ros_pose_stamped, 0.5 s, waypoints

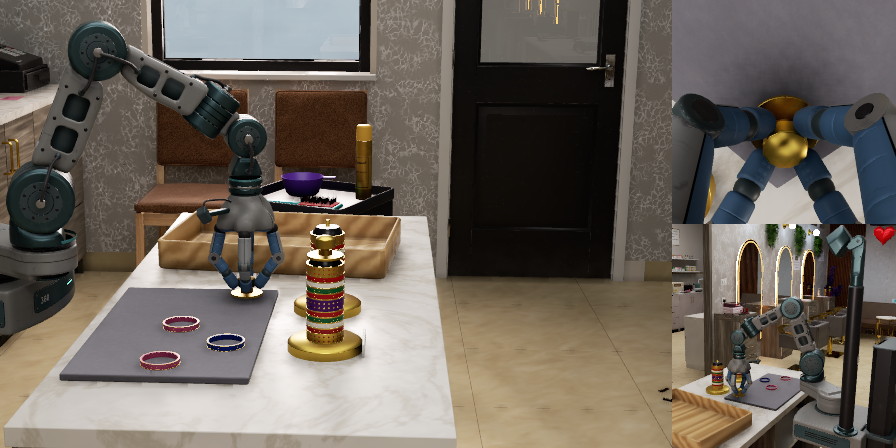R 530 51 935, 0 0 -100, -18 98 0, 26, tips 0 -21 157, 22 0 157, 0 23 157, -22 0 157. Base. Camera 983 -1840 1494, -15 96 -23, 99 15 0
pose: {position: {x: 0.5304, y: 0.0513, z: 0.9348}, orientation: {x: 0.088, y: -0.996, z: 0.000, w: 0.001}}
gripper: {position: 0.0256}
thumb: {thumb_x: 0.0000, thumb_y: -0.0214, thumb_z: 0.1568}
index: {index_x: 0.0225, index_y: 0.0000, index_z: 0.1571}
middle: {middle_x: 0.0000, middle_y: 0.0232, middle_z: 0.1573}
ring: {ring_x: -0.0222, ring_y: 0.0000, ring_z: 0.1566}
base: {forward: 0.0000, left: 0.0000, turn_left: 0.000}

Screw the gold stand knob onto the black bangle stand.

pose: {position: {x: 0.5490, y: 0.0496, z: 1.0279}, orientation: {x: 0.281, y: -0.960, z: -0.001, w: -0.001}}
gripper: {position: 0.0112}
thumb: {thumb_x: 0.0000, thumb_y: -0.0067, thumb_z: 0.1496}
index: {index_x: 0.0005, index_y: 0.0000, index_z: 0.1457}
middle: {middle_x: 0.0000, middle_y: 0.0006, middle_z: 0.1456}
ring: {ring_x: -0.0008, ring_y: 0.0000, ring_z: 0.1457}
